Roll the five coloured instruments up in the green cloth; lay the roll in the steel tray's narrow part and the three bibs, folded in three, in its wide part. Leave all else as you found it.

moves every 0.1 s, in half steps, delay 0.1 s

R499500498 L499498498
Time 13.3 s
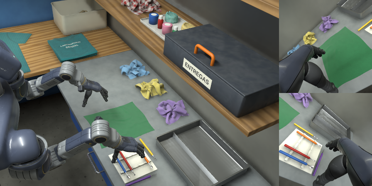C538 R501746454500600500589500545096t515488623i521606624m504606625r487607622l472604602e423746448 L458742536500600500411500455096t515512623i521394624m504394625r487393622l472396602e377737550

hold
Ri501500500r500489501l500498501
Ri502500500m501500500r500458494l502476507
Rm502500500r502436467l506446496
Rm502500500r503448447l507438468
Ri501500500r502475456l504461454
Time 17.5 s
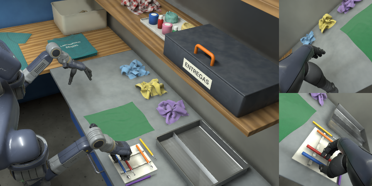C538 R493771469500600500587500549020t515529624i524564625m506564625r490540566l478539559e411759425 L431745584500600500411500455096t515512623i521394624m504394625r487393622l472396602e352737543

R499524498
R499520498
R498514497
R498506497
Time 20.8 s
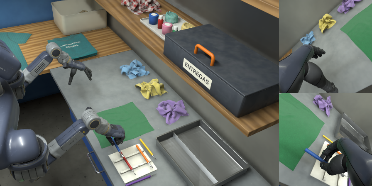C538 R485764493500600500587500549005t515537624i523557625m506556625r490542556l478542551e407749440 L431745584500600500411500455096t515512623i521394624m504394625r487393622l472396602e352737543

R470500576e491476528
R469500574e496474528
R471502573e498472529
R471504573
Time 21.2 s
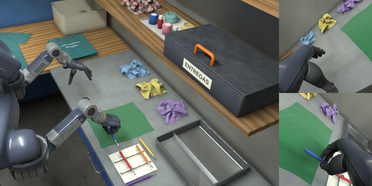C538 R479764508500600500588500548005t515537624i523557625m506556625r489543556l478542551e405745445 L431745584500600500411500455096t515512623i521394624m504394625r487393622l472396602e352737543

R472504575 L498498497
R471506573
R473520567
R476534558
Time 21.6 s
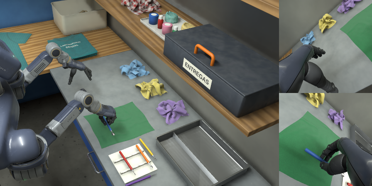C538 R472766527500600500588500548005t515537624i523557625m506556625r489543556l478542551e407737453 L431745584500600500411500455096t515512623i521394624m504394625r487393622l472396602e352737543

R483542538
R491544517
R498536504
R499522498e500500500
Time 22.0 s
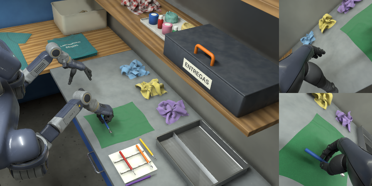C538 R469776535500600500588500548005t515537624i523557625m506556625r489543556l478542551e409738453 L431745584500600500411500455096t515512623i521394624m504394625r487393622l472396602e352737543

R501510497
R498502497500502500500
R500500496500502500500
hold
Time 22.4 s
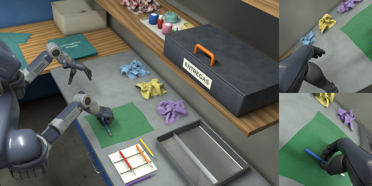C538 R469778535500600500588500547005t515537624i523557625m506556625r489543556l478542551e409738453 L431745584500600500411500455096t515512623i521394624m504394625r487393622l472396602e352737543

hold
R499500498
R499502498
R499504498
hold
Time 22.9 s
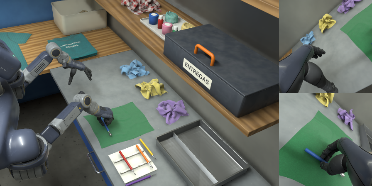C538 R469779535500600500588500547005t515537624i523557625m506556625r489543556l478542551e409738453 L431745584500600500411500455096t515512623i521394624m504394625r487393622l472396602e352737543

R501500497
hold
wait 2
Rt501511496i499495498m499496498r500500501
Rt500504498i500500499m500500499r500500503l501498502
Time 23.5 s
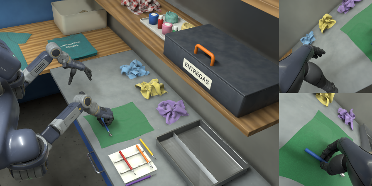C538 R469779535500600500588500547005t515537624i523557625m506556625r489543556l478542551e409738453 L431745584500600500411500455096t515512623i521394624m504394625r487393622l472396602e352737543

R498498497t500496500i500505500m500505500r501498508l501498506
Rt500493500i500506500m500507500r500499506l501498507
Rt500493501i500506501m500507501r500499503
Rm500504501r500500502l500500503
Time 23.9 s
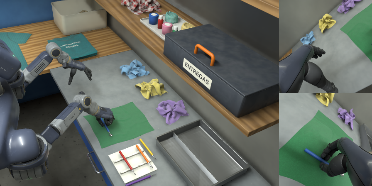C538 R469779535500600500588500547015t515532624i523562625m506562625r490541563l479539557e409738453 L431745584500600500411500455096t515512623i521394624m504394625r487393622l472396602e352737543

Ri500501500m500501500r500500502
hold
Rr500500502
hold
Rt500500499r500499501
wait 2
R501478497
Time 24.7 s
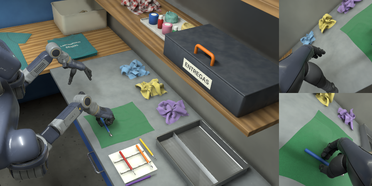C538 R469779535500600500588500547019t515530624i524564625m506564625r490540566l478539559e409738453 L431745584500600500411500455096t515512623i521394624m504394625r487393622l472396602e352737543

R501458495
R508446479
R516444460
R525458444
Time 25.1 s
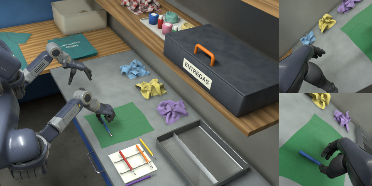C538 R471768531500600500588500547019t515530624i524564625m506564625r490540566l478539559e407737453 L431745584500600500411500455096t515512623i521394624m504394625r487393622l472396602e352737543

R534476431500498500500e494516485
R537490425e496520481
R536496423
R536498423500498500500
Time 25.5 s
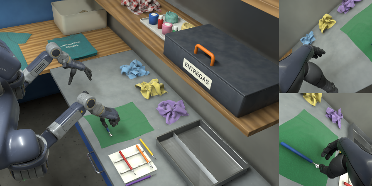C538 R478765517500600501588500548019t515530624i524564625m506564625r490540566l478539559e406740450 L431745584500600500411500455096t515512623i521394624m504394625r487393622l472396602e352737543

R537498425
R537498425500498500500
R537498425498498501500e510516485
R537498425498498501500e509514488
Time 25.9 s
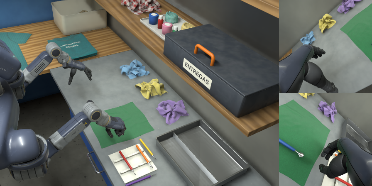C538 R486765500500600501587500550019t515530624i524564625m506564625r490540566l478539559e408746444 L431745584500600500411500455096t515512623i521394624m504394625r487393622l472396602e352737543

R536500423500498500500e514516485
R536500423e517516485
R535502426
R534514429
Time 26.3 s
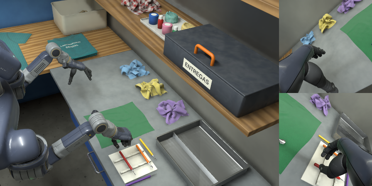C538 R495765484500600501586500551019t515530624i524564625m506564625r490540566l478539559e411750441 L431745584500600500411500455096t515512623i521394624m504394625r487393622l472396602e352737543

R532528437
R521540457
R508544482
R500536496
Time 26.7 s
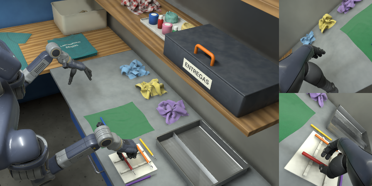C538 R500772473500600501586500551019t515530624i524564625m506564625r490540566l478539559e414755434 L431744584500600500411500455096t515512623i521394624m504394625r487393622l472396602e352737543

R499522498e494504490
R499510498
hold
hold
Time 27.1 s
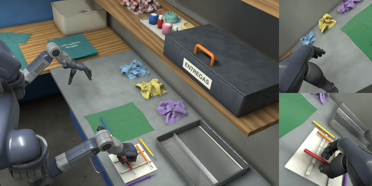C538 R500777473500600500586500551019t515530624i524564625m506564625r490540566l478539559e413756431 L431745584500600500411500455096t515512623i521394624m504394625r487393622l472396602e352737543

hold
Rt500503500i500496500m500496500
hold
Ri500495500m500496500
Rt500503501i500495500m500496500
Ri500495500m500496500
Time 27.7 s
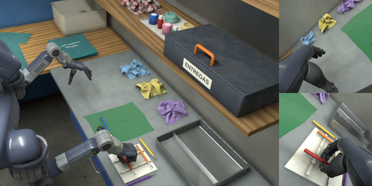C538 R500777473500600500586500551013t515532624i524560625m506560625r490540566l478539559e413756431 L431745584500600500411500455096t515512623i521394624m504394625r487393622l472396602e352737543

Rt500503500i500495500m500496500
Rt500505500i500495500m500495500
Rt500501500i500499500m500495500
Rt500504499i499498499m500499499
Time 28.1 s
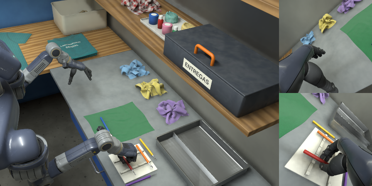C538 R500777473500600500586500551007t515534625i524555626m506556625r490540566l478539559e413756431 L431745584500600500411500455096t515512623i521394624m504394625r487393622l472396602e352737543

Rt501510497i499496498m500498498r500500498l501500498
Rt501515495i499494497m500497497r500500497
Rm500495497l501500497
Ri498493497m499493497r500500497
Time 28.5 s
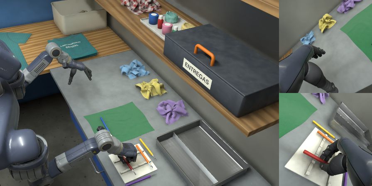C538 R500777473500600500586500551005t515535624i524555625m507556625r490540564l479539558e413756431 L431745584500600500411500455096t515512623i521394624m504394625r487393622l472396602e352737543

Rr500500497l501500498
Rl500500498
Rt502513496r500500497l500500498
hold
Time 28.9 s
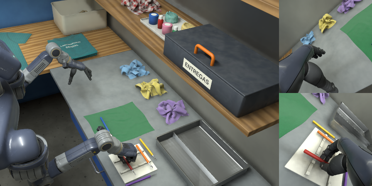C538 R500777473500600500586500551005t515535624i523555625m506556625r490540561l479539555e413756431 L431745584500600500411500455096t515512623i521394624m504394625r487393622l472396602e352737543

R501488497i499492498r500501497l500501498
R499470498
R492456510498500501500
R485450530496500505500r500501498l500501498
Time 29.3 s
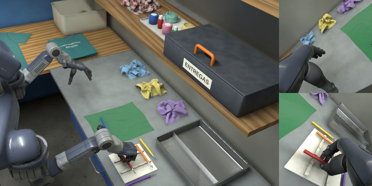C538 R500774473500600501586500551005t515535624i524555626m506556625r490540558l479540553e414755433 L431745584500600500411500455096t515512623i521394624m504394625r487393622l472396602e352737543

R478456550495500508500
R472470563494502510500
R469484569494502510500r499502499l500501499e494460548
R467492573494502510500e492462542
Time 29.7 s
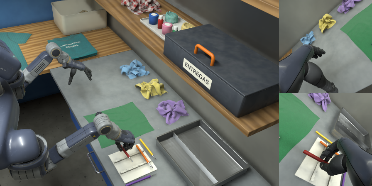C538 R495765485493600496587508550005t515535624i524555626m506555625r490541556l478541551e414746446 L431745584500600500411500455096t515512623i521394624m504394625r487393622l472396602e352737543

R465496574496502509500e495466535
R467500573496502509500e498466532
R467500573496502509500
R466500571495502508500
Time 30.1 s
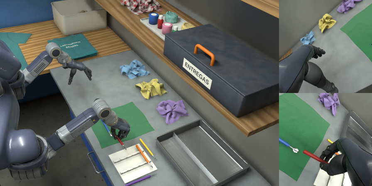C538 R488764500486599493586515548005t515535624i524555626m506556625r490543556l478542551e413740452 L431744584500600500411500455096t515512623i521394624m504394625r487393622l472396602e352737543

R466502571495500508500
R468502572496502509500
R468502572496502509500
R467504573498500508500
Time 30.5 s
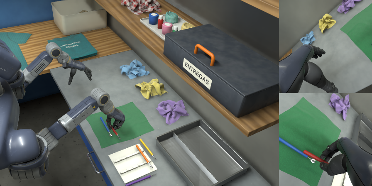C538 R480765519479597488586524546005t515535624i524555626m506556625r490543556l478542551e416730460 L431745584500600500411500455096t515512623i521394624m504394625r487393622l472396602e352737543

R469514569497502506500e521458527
R473528565497502506500e528462523
R479540547499500505500e529476513
R490546522
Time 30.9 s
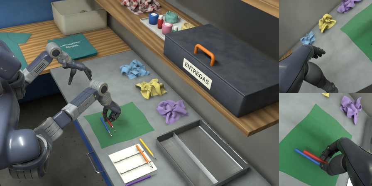C538 R473770534473595485584530544005t515535624i524555626m506555625r490543556l478542551e422722465 L431745584500600500411500455096t515512623i521394624m504394625r487393622l472396602e352737543

R496540505
R497526499
R499514498
hold
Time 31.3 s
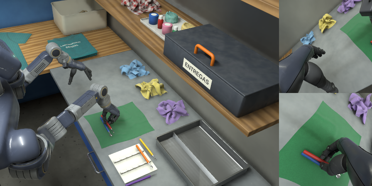C538 R473777536473595485584531544005t515535624i524555626m506555625r490543556l478542551e423724464 L431745584500600500411500455096t515512623i521394624m504394625r487393622l472396602e352737543

hold
hold
Rt501507498i499496499m500497499
Rt501500500i500499500m500499500
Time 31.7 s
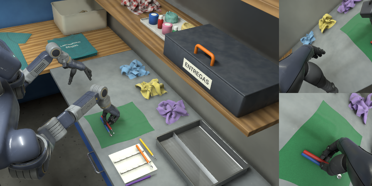C538 R473778536473595486584531544005t515535624i524555626m506556625r490543556l478542551e424724464 L431745584500600500411500455096t515512623i521394624m504394625r487393622l472396602e352737543

Rt500498500i500501500m500501500
Rt500497500i500503500m500503500
Rt500497500i500505500m500504500
Rt500495500i500509500m500506500r500499502l500499501
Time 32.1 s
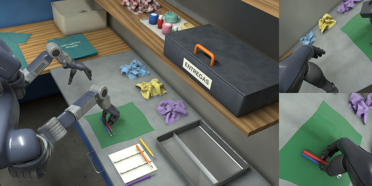C538 R473778536473595486584531544010t515532625i524557626m506558625r490543556l478542551e423724464 L431745584500600500411500455096t515512623i521394624m504394625r487393622l472396602e352737543

Rt500498500i500507500m500505500r501497503l501497503
Rr500498506l500499504
Rr500499504l501498504
Ri500500499m500501500r500500503l501499506
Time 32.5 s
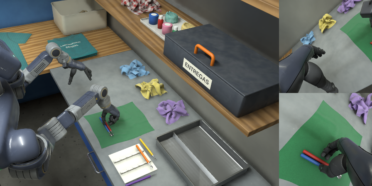C538 R473778536473595486584531544019t515529625i524564626m506563625r490540560l478540554e423724464 L431745584500600500411500455096t515512623i521394624m504394625r487393622l472396602e352737543

Rr500500502
Rr500500502
Rr500500502
Rr500500502
Rr500500502
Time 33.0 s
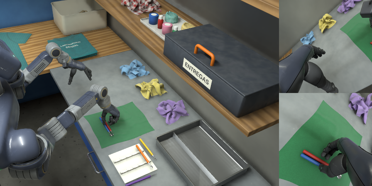C538 R473778536473595486584531544019t515530625i524564625m506564625r490540564l479539559e423724464 L431745584500600500411500455096t515512623i521394624m504394625r487393622l472396602e352737543

R500488496r500500502
R500468496
R507454489
R520448472502500496500
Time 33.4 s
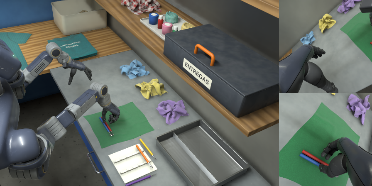C538 R473773536473595486584531544019t515530625i524564625m506564625r490540566l479539559e423723465 L431745584500600500411500455096t515512623i521394624m504394625r487393622l472396602e352737543

R535456454503500494500
R546474440503500494500
R553488436505500492500e492526486
R553494436504498491500e494526485
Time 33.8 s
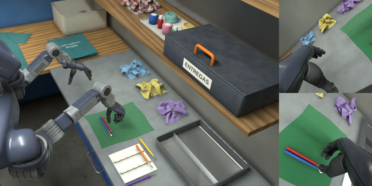C538 R484765524478597489586524545019t515530625i524564625m506564625r490540566l479539559e420728462 L431745584500600500411500455096t515512623i521394624m504394625r487393622l472396602e352737543

R553496436504498491500e501528483
R555498435506498490500e506528483
R554498433506500490500
R554498433504500491500
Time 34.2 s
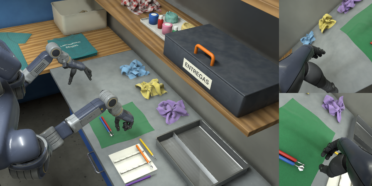C538 R494765512485599492587517547019t515530625i524564625m506564625r490540566l479539559e420733459 L431745584500600500411500455096t515512623i521394624m504394625r487393622l472396602e352737543

R553498436504498491500
R553500436506498490500
R553500436506500490500
R555498435507500491500e519512489
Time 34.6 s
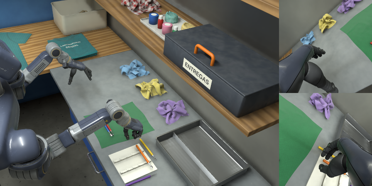C538 R508765496493600496587508548019t515530625i524564625m506564625r490540566l479539559e424740454 L431745584500600500411500455096t515512623i521394624m504394625r487393622l472396602e352737543

R553506436505500492500e519512489
R549522438504500491500e518520480
R537534453504498491500
R518544475
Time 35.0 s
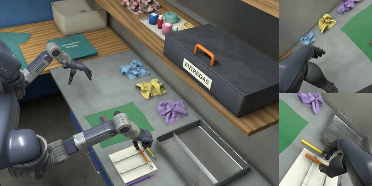C538 R518768485499600499587501549019t515530625i524564625m506564625r490540566l479539559e427742451 L431744584500600500411500455096t515512623i521394624m504394625r487393622l472396602e352737543

R506542490
R501530497
R499516498
hold
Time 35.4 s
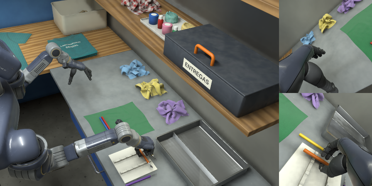C538 R520777483500600500587500549019t515530625i524564625m506564625r490540566l479539559e427747447 L431745584500600500411500455096t515512623i521394624m504394625r487393622l472396602e352737543

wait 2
Rt500506500i500496500m500495500
hold
R499500498t500506500i500496500m500495500
Rt500506500i500496500m500495500
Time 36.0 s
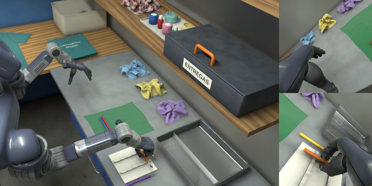C538 R520777483500600500587500549012t515533625i524561625m506560625r490540566l479539559e427747447 L431745584500600500411500455096t515512623i521394624m504394625r487393622l472396602e352737543

Rt500505500i500496500m500495500
Rt500500499i500496500m500500499
Rt500504499i499499500m500498499
Rt500510497i499498499m500496498r500500499l500500499
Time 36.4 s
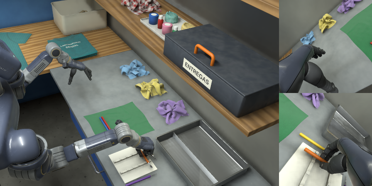C538 R520777483500600500587500549007t515536625i524558626m506558626r490540566l479539559e427747447 L431745584500600500411500455096t515512623i521394624m504394625r487393622l472396602e352737543

Rt501515495i499496498m500493497r500500497l500500497
Rt501515495i499495498l501500497
Ri499494498m499492497r500500497
R499498498r500500497l501501497
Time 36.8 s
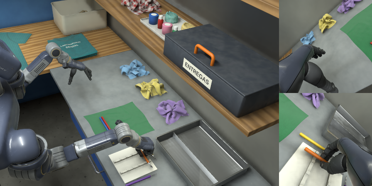C538 R520777483500600500587500549005t515538624i524559625m507558625r490540563l479539557e427747447 L431745584500600500411500455096t515512623i521394624m504394625r487393622l472396602e352737543

hold
Rr500500497
Rr500500497l500500498
R499488498
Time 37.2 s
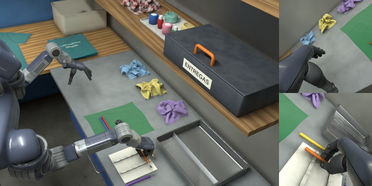C538 R520777483500600500587500549005t515538625i524558625m506557626r490540560l479540554e427747447 L431745584500600500411500455096t515512623i521394624m504394625r487393622l472396602e352737543

R499470498
R491454508499500503500r500501498l500501499
R478448525499502505500
R464456542495500508500e490468534
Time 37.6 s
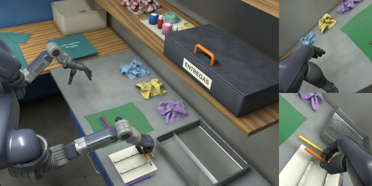C538 R519771484499600500587501549005t515538625i524558625m506557626r490540558l479540552e428745449 L431745584500600500411500455096t515512623i521394624m504394625r487393622l472396602e352737543

R453470554493500509500r499501499l500501499e486468531
R447482559494500510500e484472524
R447492559494500510500e486474520
R447498559494500510500r500502499e487476517
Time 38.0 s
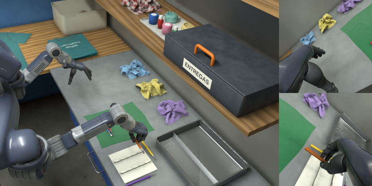C538 R509764496493600496587508549005t515538625i524558625m506557626r490542556l478541551e425738455 L431745584500600500411500455096t515512623i521394624m504394625r487393622l472396602e352737543

R446500562494500510500e487476517
R446502562496500509500
R445502560496500509500
R445500560496500509500
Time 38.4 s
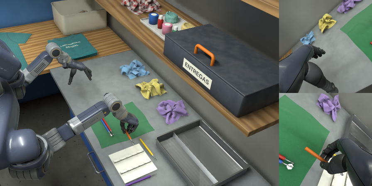C538 R496764512484598491586518548005t515538625i524558625m506557626r490543556l478541551e422732460 L431745584500600500411500455096t515512623i521394624m504394625r487393622l472396602e352737543

R448500561496500509500
R448502561495500508500
R448504561495500508500
R451514559498500508500
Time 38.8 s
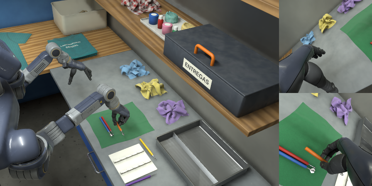C538 R485765524478597488585525547005t515538625i524558625m506557626r490543556l478541551e422727462 L431745584500600500411500455096t515512623i521394624m504394625r487393622l472396602e352737543

R455528554498500508500e514468515
R466540541
R483544519
R493540504501500502500
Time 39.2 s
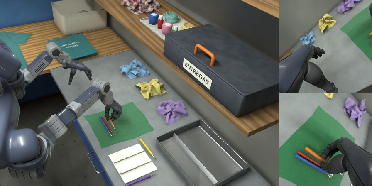C538 R476771536473595485583531546005t515538625i524558625m506557626r490543556l478541551e424721465 L431745584500600500411500455096t515512623i521394624m504394625r487393622l472396602e352737543

R497526499
R501512497
R501504497
hold
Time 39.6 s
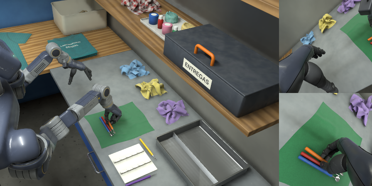C538 R475777537473595485583531546005t515538625i524558625m506557626r490543556l478541551e426723465 L431745584500600500411500455096t515512623i521394624m504394625r487393622l472396602e352737543

hold
hold
Rt500506498i499497499m500496498
Rt501500500i500499500m500499500
Rt500499500i500502500m500502500
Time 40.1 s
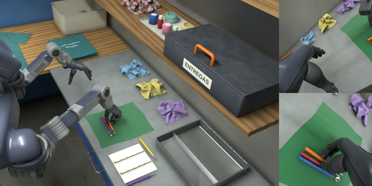C538 R475778537473595485583531546005t515537625i524559625m506557626r490543556l478541551e426723465 L431745584500600500411500455096t515512623i521394624m504394625r487393622l472396602e352737543

Rt500498500i500503500m500503500
Rt500497500i500504500m500504500
Rt500494500i500505500m500504500r500499502l500499501
Rt500495500i500502500r500496504l501497503
